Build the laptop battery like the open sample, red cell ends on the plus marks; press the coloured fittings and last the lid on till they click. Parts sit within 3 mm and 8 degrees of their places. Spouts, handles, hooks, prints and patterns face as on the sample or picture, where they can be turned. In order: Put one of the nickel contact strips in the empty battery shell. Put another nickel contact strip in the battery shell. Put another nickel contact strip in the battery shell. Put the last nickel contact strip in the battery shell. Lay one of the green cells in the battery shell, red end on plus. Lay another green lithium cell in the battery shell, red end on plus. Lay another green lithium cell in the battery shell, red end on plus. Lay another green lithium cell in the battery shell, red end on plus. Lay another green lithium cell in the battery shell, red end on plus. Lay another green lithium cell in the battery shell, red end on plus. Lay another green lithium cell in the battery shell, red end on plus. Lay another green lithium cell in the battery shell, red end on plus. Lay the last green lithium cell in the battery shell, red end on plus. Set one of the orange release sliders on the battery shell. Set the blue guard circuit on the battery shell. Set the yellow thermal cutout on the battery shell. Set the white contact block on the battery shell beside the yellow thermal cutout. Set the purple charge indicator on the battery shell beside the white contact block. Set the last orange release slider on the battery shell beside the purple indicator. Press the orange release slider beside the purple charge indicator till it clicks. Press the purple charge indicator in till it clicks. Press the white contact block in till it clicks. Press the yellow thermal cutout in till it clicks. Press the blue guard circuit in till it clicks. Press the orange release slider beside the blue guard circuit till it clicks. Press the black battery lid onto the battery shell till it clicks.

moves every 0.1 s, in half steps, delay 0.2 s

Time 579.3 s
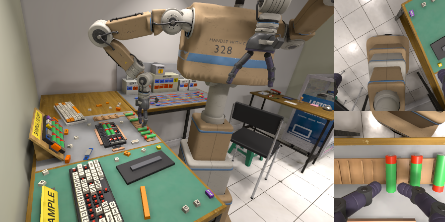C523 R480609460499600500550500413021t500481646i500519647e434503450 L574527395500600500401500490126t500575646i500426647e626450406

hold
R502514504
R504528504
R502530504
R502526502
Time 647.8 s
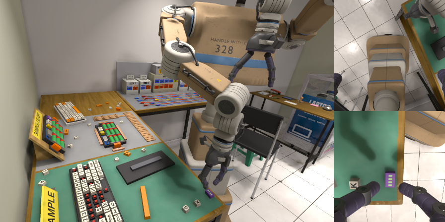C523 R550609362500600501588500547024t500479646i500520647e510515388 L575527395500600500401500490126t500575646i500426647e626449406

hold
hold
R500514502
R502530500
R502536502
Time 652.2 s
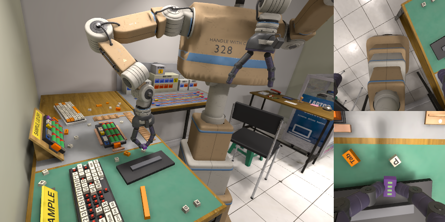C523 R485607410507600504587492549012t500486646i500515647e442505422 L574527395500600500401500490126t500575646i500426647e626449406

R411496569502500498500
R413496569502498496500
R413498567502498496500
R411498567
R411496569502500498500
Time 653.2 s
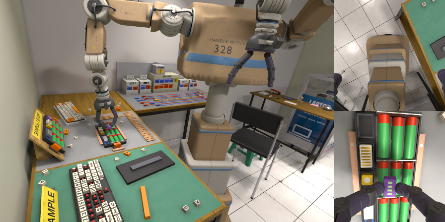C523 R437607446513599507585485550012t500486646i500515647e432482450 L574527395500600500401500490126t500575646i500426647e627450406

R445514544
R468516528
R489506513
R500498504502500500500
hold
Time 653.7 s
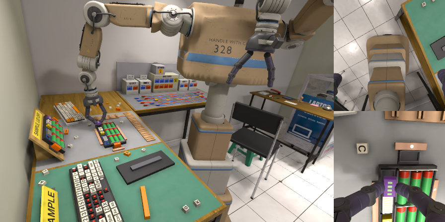C523 R422611457513599508585485551012t500486646i500515647e432486449 L574527395500600500401500490126t500575646i500426647e627450406

hold
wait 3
R504498500
hold
hold
hold
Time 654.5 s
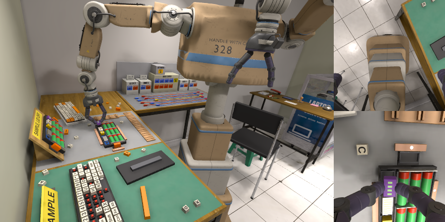C523 R422611457514599508585484551012t500486646i500515647e432487449 L574527395500600500401500490126t500575646i500426647e627450406

R500502502
R500508502
R502512504
R502510504
R502508502500500502500
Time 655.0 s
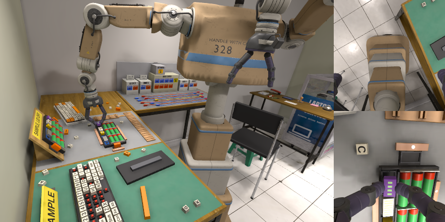C523 R422612457514599508585484551012t500486646i500515647e432488448 L574527395500600500401500490126t500575646i500426647e627450406

R502506502
R500502502
hold
hold
hold
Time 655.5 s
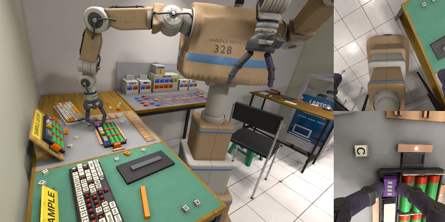C523 R422615457513599509585484550012t500486646i500515647e432491447 L574527395500600500401500490126t500575646i500426647e627450406

Rt500504499i500492498
Rt500501500i500499500
Rt500498500i500502500
Rt500496500i500504500
R502496502t500489500i500509499
Rt500489500i500511499
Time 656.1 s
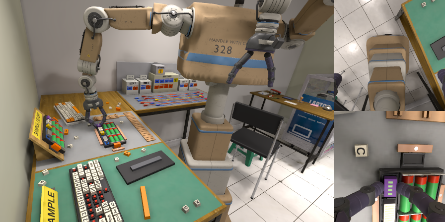C523 R422615457513599509585484551016t500484646i500517647e432491447 L574527395500600500401500490126t500575646i500426647e627450406

Ri500507500
Ri500504500
hold
hold
R502486504i500503500
R503468508
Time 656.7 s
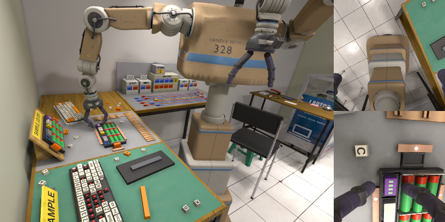C523 R422614457513599509585484551035t500473646i500525646e432491447 L574527395500600500401500490126t500575646i500426647e627450406

R507460534500506502500i500501500
R513468571500514504500
R516482599498522506500i500499500
R519492613497530508500
R519496613497532510500
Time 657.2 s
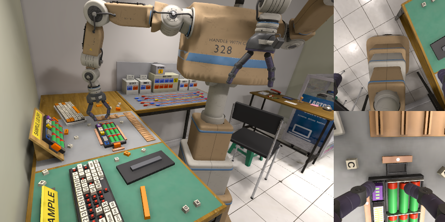C523 R423608467511599508588486545038t500473646i500528646e432484450 L574527395500600500401500490126t500575646i500426647e627450406

R518496611497532508500e507570517
R521496613497532508500e511572541
R522496625497536508500e517574567
R522496629497536508500e524570584
R519498615495532508500
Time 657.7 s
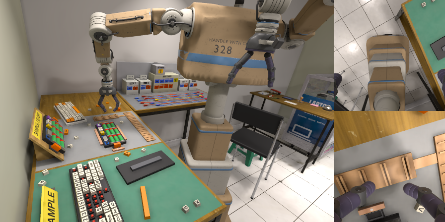C523 R428608497505600504598494517037t500473646i500527646e433498453 L574527395500600500401500490126t500575646i500426647e627450406

R518498603497526508500
R514504581496518506500
R510506551498510504500
R506502524
hold
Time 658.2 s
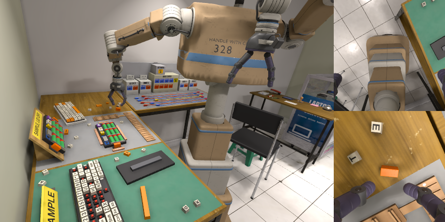C523 R432609522500600500600500494037t500473646i500527646e441512476 L574527395500600500401500490126t500575646i500426647e627450406

hold
hold
hold
R500512502500504500500
R500528500500510500500
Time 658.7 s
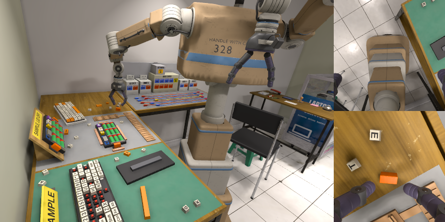C523 R432609523500600500600500493037t500473646i500527646e442513479 L574527395500600500401500490126t500575646i500426647e626450406

R500532502500508500500
R500526500
R502514500
hold
hold
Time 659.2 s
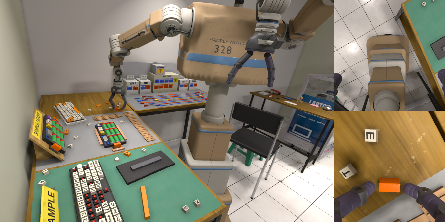C523 R431616523500600500599500489037t500473646i500527646e445516482 L574527395500600500401500490126t500575646i500426647e626450406

hold
Rt500505500i500496500
hold
Rt500505500i500496500
Rt500505500i500496500
Rt500505500i500496500
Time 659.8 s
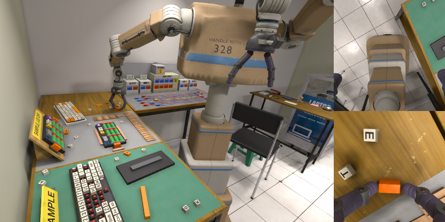C523 R431616523500600500599500489030t500477646i500524646e445516482 L574527395500600500401500490126t500575646i500426647e626450406

Rt500501500i500499500
Rt500509496i500485495
Rt500519492i500472488
Rt500525488i500464481
hold
R502496502i500464481
R502492502i500464482
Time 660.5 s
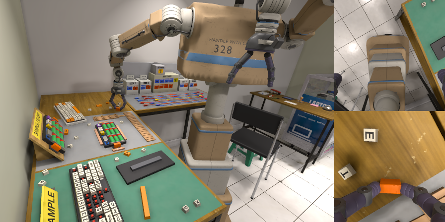C523 R431616523500600500599500489022t500481645i500521646e445516482 L574527395500600500401500490126t500575646i500426647e626450406

R502480502
R502466500
R499458484500494500500
R495454454500484500500
R492464426500476500500
R493480406500468500500
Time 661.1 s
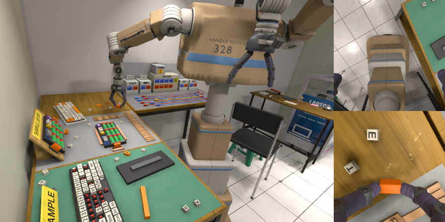C523 R431610522500600500600500490022t500481645i500521646e442513478 L574527395500600500401500490126t500575646i500426647e626450406

R492494400500466498500
R492496400500464498500
R491496402500464498500
R491496402500464498500
R493500404500464500500
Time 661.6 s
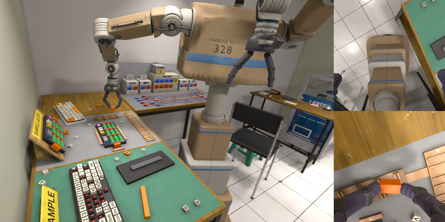C523 R429606499499600500598500518022t500481645i500520646e434501458 L574527395500600500401500490126t500575646i500426647e626450406

R493502402500464500500
R494510420500472500500
R494524448500480500500
R498526476500490500500
hold
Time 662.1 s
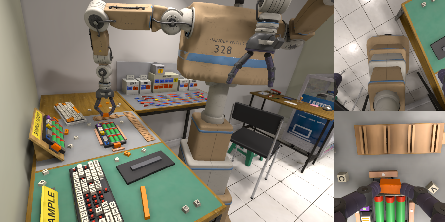C523 R426608472500600500587500549022t500481645i500520646e432488449 L574527395500600500401500490126t500575646i500426647e627450406

hold
R502498502
hold
R500500502498498498500
R500506502
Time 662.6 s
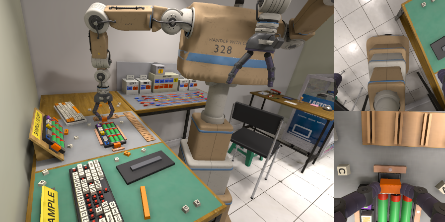C523 R426611470500600500586500552022t500481645i500520646e432489449 L574527395500600500401500490126t500575646i500426647e627450406

R500510502500498498500
R500512502
R502510502
R502508502
R502504502
